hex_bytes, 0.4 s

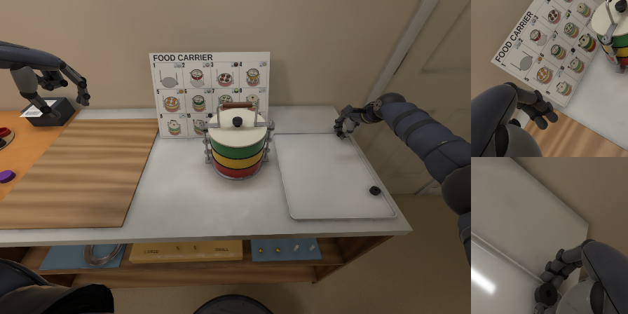R 414 505 578, 0 100 0, -3 0 100, 25, tips 15 31 123, 23 71 125, 6 71 125, -10 43 56, -22 42 51. L -353 232 355, 0 100 0, -50 0 -87, 42, tips 14 -18 125, 24 -75 125, 6 -75 125, -10 -40 66, -21 -39 60. Base. Head 12 48. Camera 1384, 0 74 67, 100 0 0

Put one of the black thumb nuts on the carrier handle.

800800607806801765EFA7FE80D8007F57F08038067F07FE80080080080080080080080080080080080090F800800800800800800800800800800800800800800800800800800800800
